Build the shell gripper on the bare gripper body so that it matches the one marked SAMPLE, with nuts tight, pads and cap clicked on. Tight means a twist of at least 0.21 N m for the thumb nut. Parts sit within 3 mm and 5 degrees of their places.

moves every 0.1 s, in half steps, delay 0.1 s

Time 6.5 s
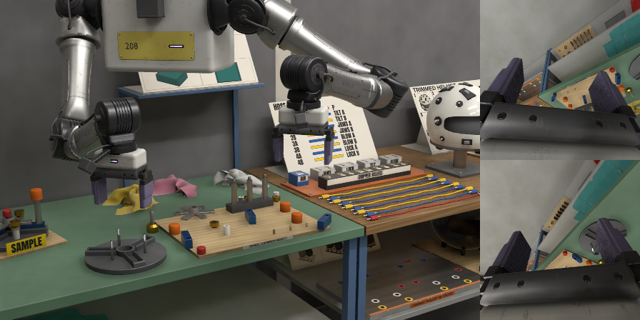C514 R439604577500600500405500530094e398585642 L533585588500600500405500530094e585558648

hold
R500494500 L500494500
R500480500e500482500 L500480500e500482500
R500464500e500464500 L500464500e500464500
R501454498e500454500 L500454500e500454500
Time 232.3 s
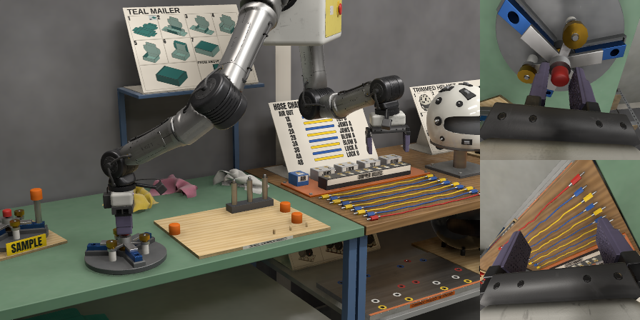C514 R606614721505600503400505504094e561588787 L424647652500600500513500401030e488559624

L515470521e513492487
L531478545500500500516e519502493
L550496575e523516505
L564512595e526530518
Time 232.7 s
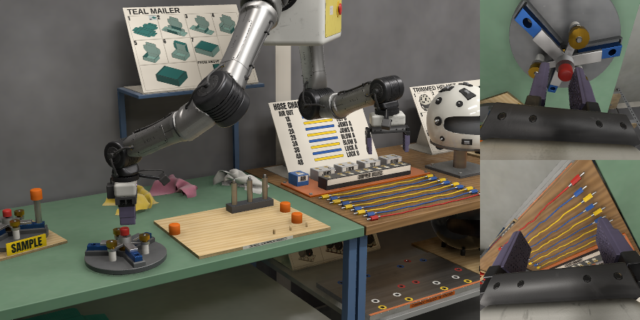C514 R606614721505600503400505504094e561589787 L427641656500600500513500401030e490557622

L572526605e530540532
L571532602e529546541
L565536596
L558538585
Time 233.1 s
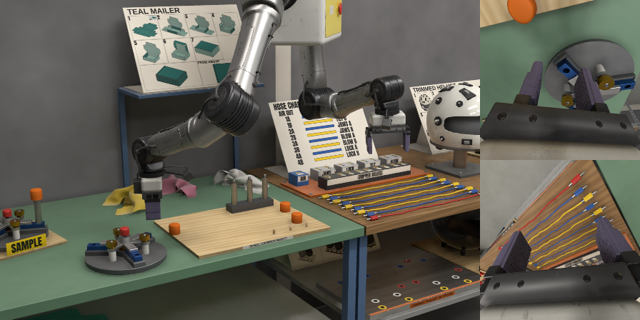C514 R606614721505600503400505504094e561588787 L441646677500600500513500401046e496565628

L540532562
L525526536
L509514515
hold
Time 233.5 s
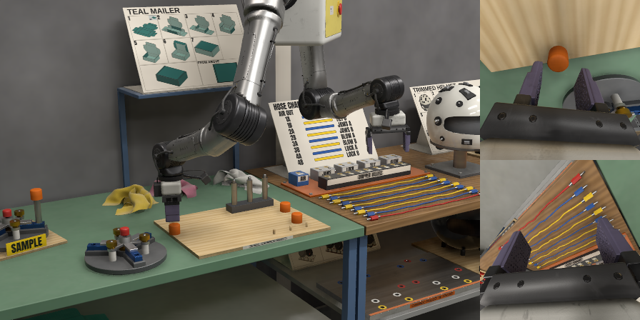C514 R606614722505600503400505504094e561588787 L451652691500600500513500401046e500572635

hold
L499518497
L499536497
L502540501
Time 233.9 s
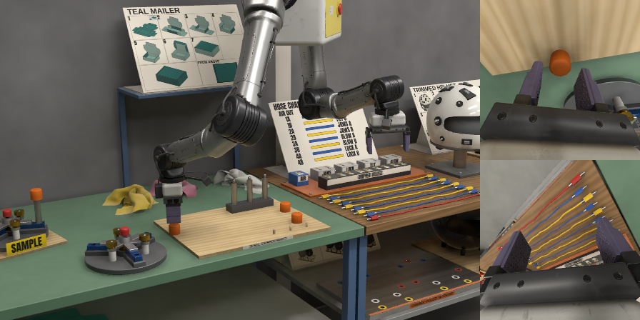C514 R606614721505600503400505504094e561588787 L451654691500600500513500401046e500573636

L500534500
L501520498
hold
L500500500
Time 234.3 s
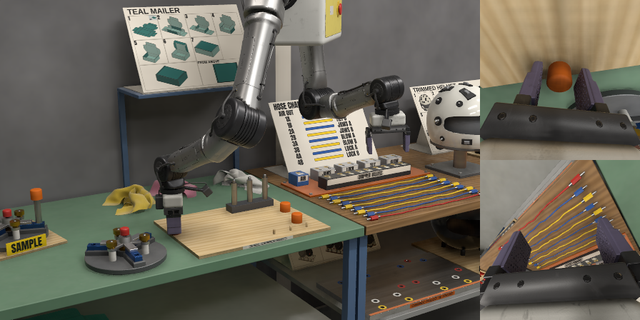C514 R606614721505600503400505504094e561588787 L451661691500600500513500401046e500575640

L500500500500500500460
L500500500500500500460
L500500500500500500460
hold
L500500500500500500461
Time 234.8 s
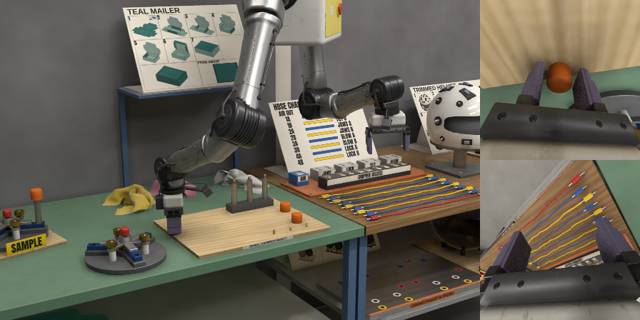C514 R606614721505600503400505504094e561588787 L451661691500600500513500401038e500575640

hold
hold
L500492500
L500484500
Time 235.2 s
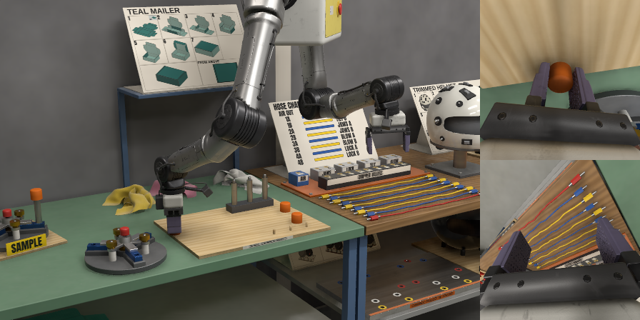C514 R606614721505600503400505504094e561588787 L451661691500600500513500401030e500575640

L498482499
L500484500e506498494
L500490500
hold
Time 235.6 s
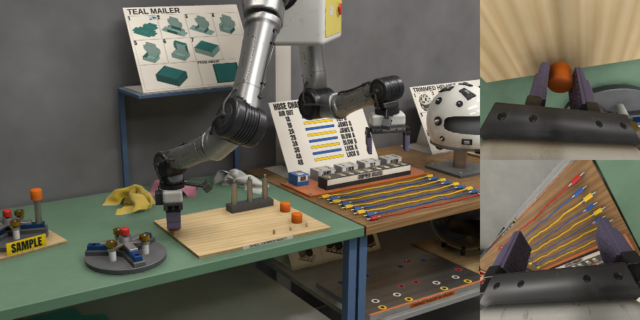C514 R606614721505600503400505504094e561589787 L451658691500600500513500401030e500574638

L500498500
hold
L502498501
L506484506
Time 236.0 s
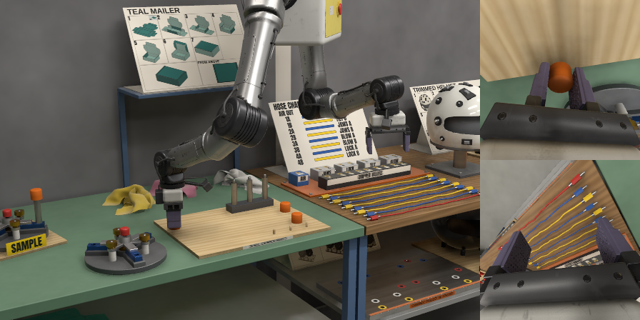C514 R606614721505600503400505504094e561589787 L451657691500600500513500401030e500574638

L514466516
L533446539
L555434564
L573430584e530516516
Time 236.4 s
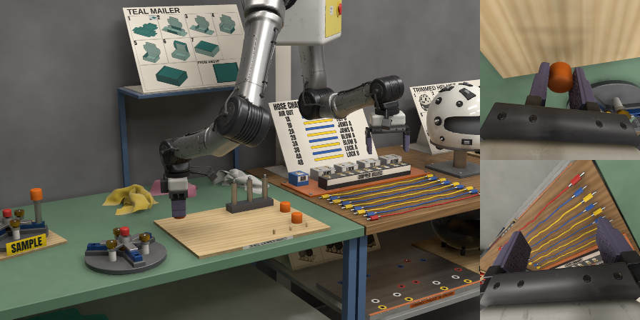C514 R606614721505600503400505504094e561589787 L456649697500600500513500401030e502573636

L579432593e534526533
L583438598e533530546
L584444601e531534557
L585450602e534536568
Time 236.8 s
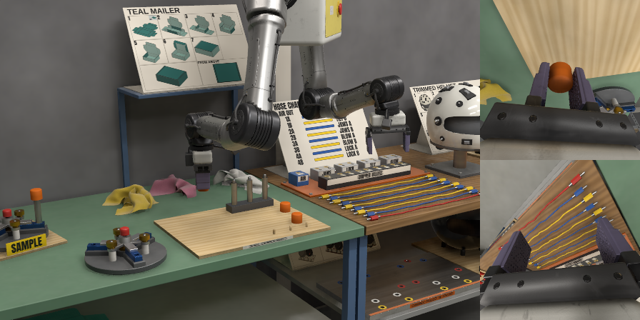C514 R606614721505600503400505504094e561588787 L473635716500600500513500401030e508578642

L586460600500500500500e537536574
L575482588e534528570
L559502572e530522558
L534518540
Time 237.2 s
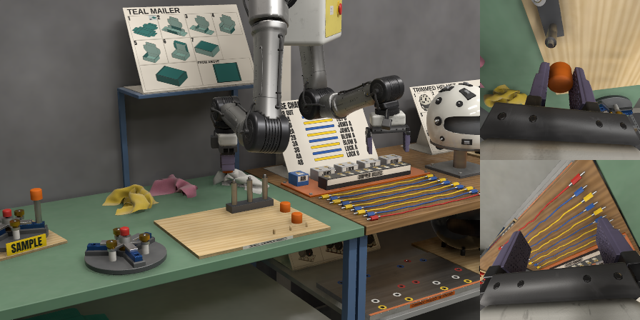C514 R606614722505600503400505504094e561588787 L489629735500600500513500401030e515585657

L513524513
L500516500
hold
hold
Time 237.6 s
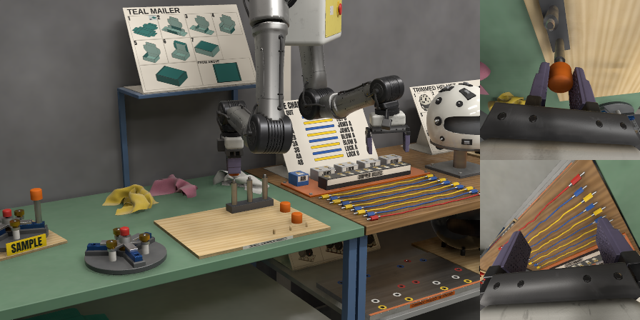C514 R606614721505600503400505504094e561589787 L492632739500600500513500401030e518586661

hold
hold
L500510500
L500520500
L501522498
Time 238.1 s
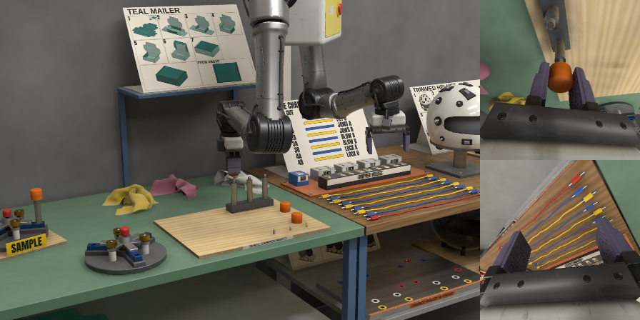C514 R606614721505600503400505504094e561589787 L492633739500600500513500401030e518586661

L500518500
L500518500
L500518500
L500516500
